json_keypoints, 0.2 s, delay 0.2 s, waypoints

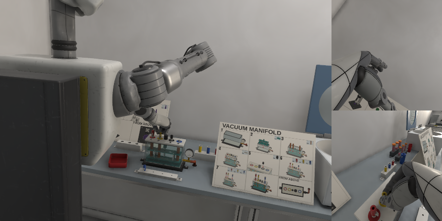R 555 -226 974, 51 10 -85, 20 -98 0, 0, tips 17 39 134, 18 61 135, 7 49 68, -11 46 61. L 599 101 1221, 54 -83 -16, -81 -45 -37, 104, tips 9 10 133, 25 -112 135, 7 -113 135, -11 -113 131. Base. Camera -620 -364 1416, 96 10 -27, 12 -99 7
{"right": {"points": [493.8, -238.6, 1076.2, 552.8, -216.6, 973.6, 556.9, -236.2, 973.7], "thumb": [16.7, 39.5, 134.0], "index": [17.6, 61.0, 135.4], "middle": [7.2, 48.7, 68.2], "ring": [-10.9, 46.4, 60.6]}, "left": {"points": [534.4, 200.2, 1240.1, 548.9, 72.8, 1197.9, 649.0, 128.9, 1244.3], "thumb": [8.8, 9.9, 133.1], "index": [24.9, -112.5, 134.8], "middle": [6.5, -112.5, 135.3], "ring": [-11.4, -113.2, 131.3]}, "base": [0.0, 0.0, 0.000]}

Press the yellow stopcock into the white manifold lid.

{"right": {"points": [493.9, -239.1, 1079.6, 552.1, -216.5, 976.6, 556.4, -236.5, 976.7], "thumb": [19.8, 67.6, 122.0], "index": [22.3, 34.7, 122.6], "middle": [7.1, 48.9, 68.3], "ring": [-10.9, 46.2, 61.0]}, "left": {"points": [534.1, 199.3, 1240.7, 548.7, 71.9, 1198.5, 648.6, 128.0, 1245.0]}, "base": [-0.1, -0.1, 0.000]}
